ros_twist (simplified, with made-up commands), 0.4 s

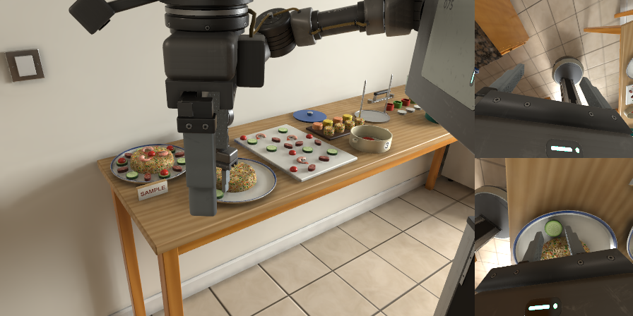R 575 -229 45, 0 0 -100, 89 -45 0, 43. L 515 370 441, 0 0 -100, 0 -100 0, 110. Camera 477 669 604, 4 -89 -46, -100 -5 1

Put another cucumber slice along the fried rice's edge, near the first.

right_twist: {linear: {x: -0.120, y: -0.120, z: 0.113}, angular: {x: 0.00, y: -0.01, z: -0.50}}
right_gripper: {position: 0.046}
left_twist: {linear: {x: 0.000, y: 0.000, z: 0.000}, angular: {x: 0.00, y: 0.00, z: 0.00}}
left_gripper: {position: 0.110}
